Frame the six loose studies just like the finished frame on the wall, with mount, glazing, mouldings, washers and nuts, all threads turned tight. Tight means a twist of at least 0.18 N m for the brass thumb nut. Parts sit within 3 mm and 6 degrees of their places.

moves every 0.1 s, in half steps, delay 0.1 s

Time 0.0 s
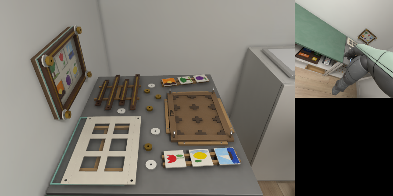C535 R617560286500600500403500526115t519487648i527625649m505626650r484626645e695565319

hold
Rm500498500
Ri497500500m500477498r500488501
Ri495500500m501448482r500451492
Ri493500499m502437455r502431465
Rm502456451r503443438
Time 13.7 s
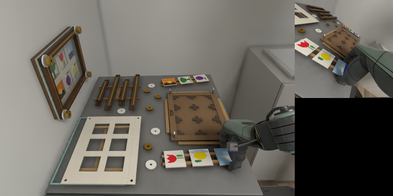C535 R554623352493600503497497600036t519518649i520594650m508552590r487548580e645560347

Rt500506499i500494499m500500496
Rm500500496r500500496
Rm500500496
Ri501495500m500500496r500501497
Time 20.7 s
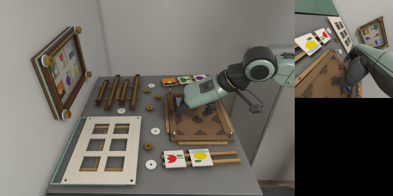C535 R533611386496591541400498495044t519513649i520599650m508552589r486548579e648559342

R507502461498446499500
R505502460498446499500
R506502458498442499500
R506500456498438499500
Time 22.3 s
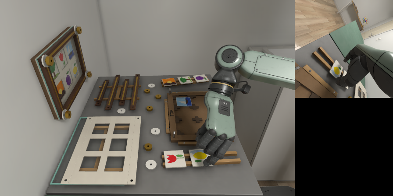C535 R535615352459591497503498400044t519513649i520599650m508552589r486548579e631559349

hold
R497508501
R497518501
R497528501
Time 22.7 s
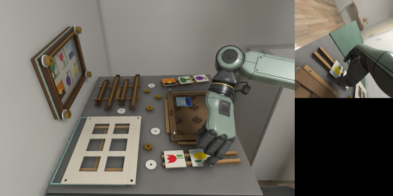C535 R535616352459591497502498400044t519513649i520599650m508552589r486548579e631559349

R499532502
R499524502
R499514502
R500506500
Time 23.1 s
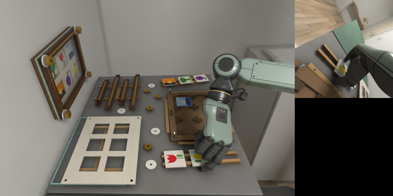C535 R535622352459591497502498400044t519513649i520599650m508552589r486548579e630559349

hold
hold
Rt500504500i500497500
Rt500506500i500496500
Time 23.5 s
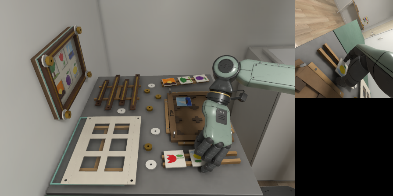C535 R535623352459591497502498400044t519513649i520599650m508552589r486548579e630559350

Ri500495500
Rt500504500i500495500
Rt500504500i500495500
Rt500502500i500497500
Rt501505500i501496500m500500497r500500497
Rm500500496r500500496
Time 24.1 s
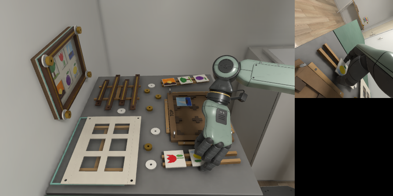C535 R535623352459591497502498400036t519518649i519594650m508552589r486548579e630559350

Rt501506499i501494499m500500496
Ri500494499m500500496r500500497
Rm500500496r500500497
Rr500501497
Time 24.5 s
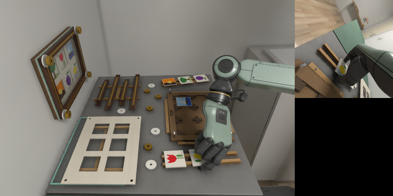C535 R535623352459591497502498400035t520519649i520594650m508552585r486549576e630559350

Rm500501498
R500494500
R501482503498502499500
R503466514499510497500
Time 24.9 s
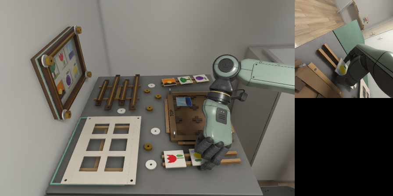C535 R535622352459591497502498400036t520519648i519594650m508553581r486550572e630559349

R507448529499520494500
R510448550499534490500m500500499r500501499
R512466571498548484500
R514482584495556482500
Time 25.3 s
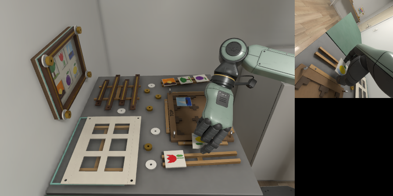C535 R537612361465594504482497402036t520519648i519594650m508553580r486550572e633560349

R516494590495560482500
R518500592494562484500
R517500593491562484500
R518498594488562485500
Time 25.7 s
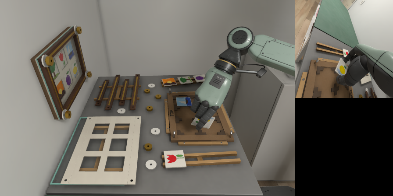C535 R542611381481598510440497420036t520519648i519594650m508553580r486550571e634560349

R517500596489564488500
R517500596488562489500
R519500597486562488500
R520502595484562492500
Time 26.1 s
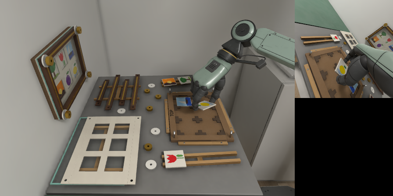C535 R546610400493600506412497452036t520519648i519594650m508553580r486550571e633559353

R518508594484560494500
R517512582488552497500
R513514559491538499500t499505500
R507512536496522499500
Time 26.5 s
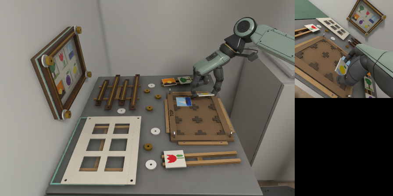C535 R551612419498600495400498495036t520519648i519594650m508553580r486550571e631559358

R503506514501510498500
hold
hold
hold
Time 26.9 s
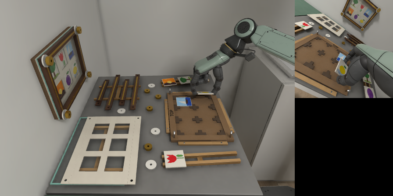C535 R552613424498600493400499506036t519518649i519593650m508553580r486550571e631559359

R498510499
R497522501501500503500
R497526501
R499526502502500501500
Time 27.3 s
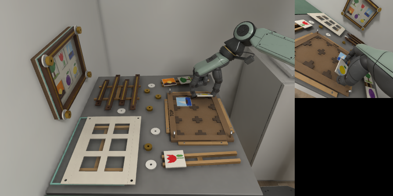C535 R551616424497600494400498506036t519518649i519593650m508553580r486550571e631559359

R499518502
R501508503502500501500
Rt501506500
hold
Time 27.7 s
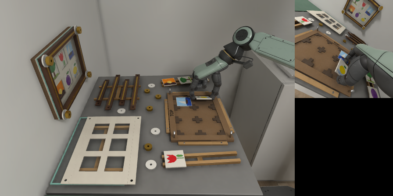C535 R551620424497600495400497505036t519518649i519593650m508553580r486550571e631559359

hold
Rt500503500i500497500
Rt499500500i500499500
Rt500499500i500501500
hold
Rt500499500i500501500
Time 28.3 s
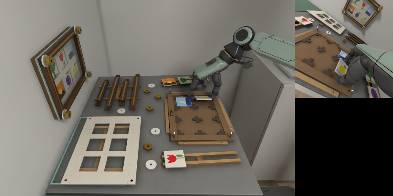C535 R551620424497600495400497505038t519517649i519595650m508553580r486550571e631559359

Rt500498500i500501500
Rt500496500i500504500
Rt500496500m500500501r500500501
Rm500499505r500499504
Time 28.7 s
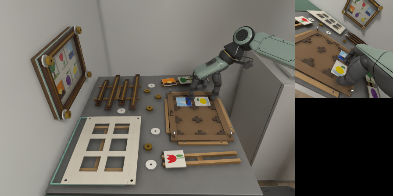C535 R551620424497600495400497505042t519515649i519598650m508553580r486550571e631559359

Rm500500507r500499506
Rm500500506r500499506
Rm500500504r500499504
Rm500500503
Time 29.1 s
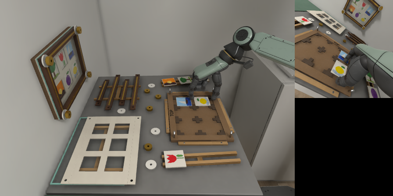C535 R551620424497600495400497505044t519513649i519599650m508553587r486549578e631559359

Rm500500502
hold
R500494500
R498484499
R495468489500506500500r500500501
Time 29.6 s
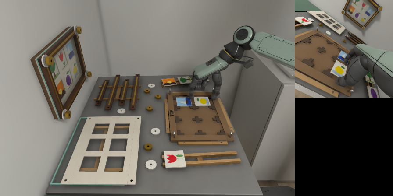C535 R551619424497600495400497505044t519513649i519599650m508553589r486548579e631559359

R489454473500516500500
R480456455500526500500
R471472439500534500500
R466484432500538500500
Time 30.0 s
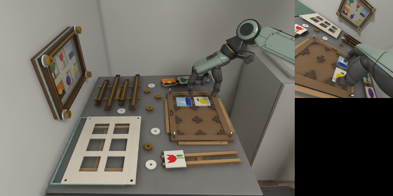C535 R548610417496600495402497520044t519513649i519599650m508553589r486548580e634559353

R469492436499538502500
R471496439499536502500
R473500441499534502500
R471500442499534502500
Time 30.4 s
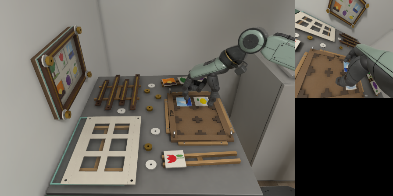C535 R541608403495600497412497547044t519513649i519599650m508553589r486548580e641560344

R471500442499534502500
R473502441498534499500
R473502443498534499500
R470500441499536502500
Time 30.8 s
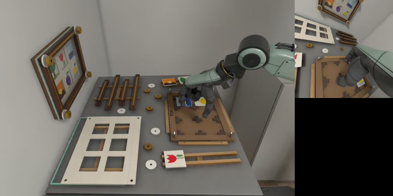C535 R534609390494600498427497569044t519513649i519599650m508553589r486548580e643560344

R470500437499538502500
R469500436499538502500
R465500431498540499500
R461500421498546499500
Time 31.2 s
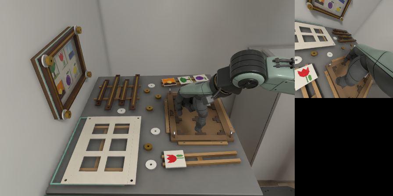C535 R527609376493600500450497587044t519513649i519599650m508553589r486548580e638560346

R458504416498550499500
R457516413497550501500
R460526423497544501500
R474528446498532499500
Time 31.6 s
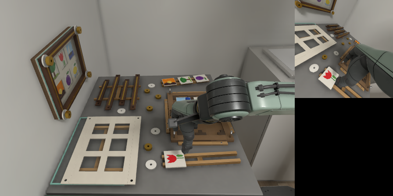C535 R518611358492600502485497599044t519513649i519599650m508553589r486548580e619558342

R487524469498518499500
R496512488498508499500
hold
hold
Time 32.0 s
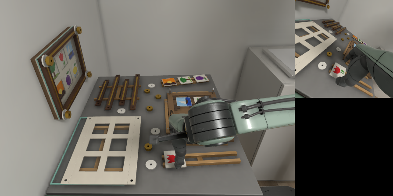C535 R515615352493600503498497600044t519513649i519599650m508553589r486548580e608555338

hold
R498510499
R497520498
R497528498500498500500
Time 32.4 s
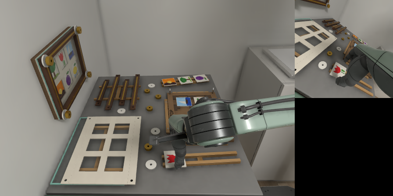C535 R515617352493600503498497600044t519513649i519599650m508553589r486548580e608555338

R497532498
R498524499
R498512499
R500506500
